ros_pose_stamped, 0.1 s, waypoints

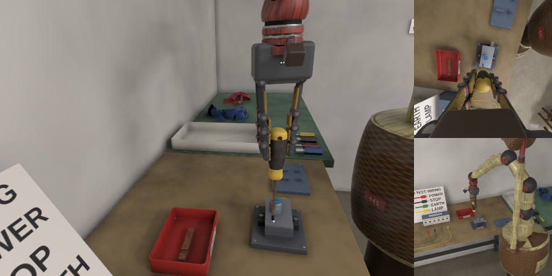R 524 51 221, -1 0 -100, -97 26 1, 31. Camera 753 448 412, -22 -91 -36, -97 25 -4
pose: {position: {x: 0.5243, y: 0.0513, z: 0.2212}, orientation: {x: 0.608, y: -0.794, z: -0.003, w: 0.004}}
gripper: {position: 0.0308}

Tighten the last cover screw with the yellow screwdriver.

pose: {position: {x: 0.5242, y: 0.0511, z: 0.2192}, orientation: {x: 0.437, y: -0.899, z: 0.001, w: 0.004}}
gripper: {position: 0.0009}
